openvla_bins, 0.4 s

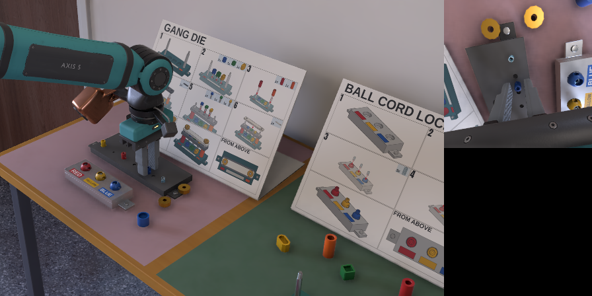R -156 38 1413, -4 84 54, -64 40 -66, 21. Camera 837, 3 -84 -54

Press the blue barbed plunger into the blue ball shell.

128 128 128 128 128 126 0
